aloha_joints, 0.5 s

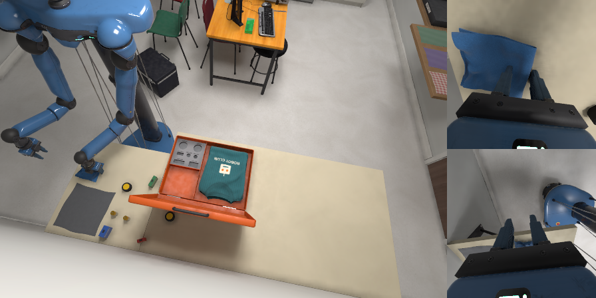R joints 17 7 104 0 -110 -107, 453 -328 140, 0 0 -100, -100 -1 0, 35. L joints -33 16 68 3 -82 32, 458 -41 14, 0 -7 -100, 0 100 -7, 38. Torso joints 779. Base. Camera 794 766 1377, -43 -3 -90, -18 98 5
[-0.569, 0.283, 1.187, 0.059, -1.435, 0.558, 0.41, 0.293, 0.118, 1.808, 0.000, -1.923, -1.870, 0.38, 0.779, 0.000, 0.000, 0.000]

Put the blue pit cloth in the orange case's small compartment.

[-0.574, 0.287, 1.175, 0.057, -1.425, 0.563, 0.33, 0.293, 0.119, 1.806, 0.000, -1.924, -1.870, 0.38, 0.778, 0.000, 0.000, 0.000]
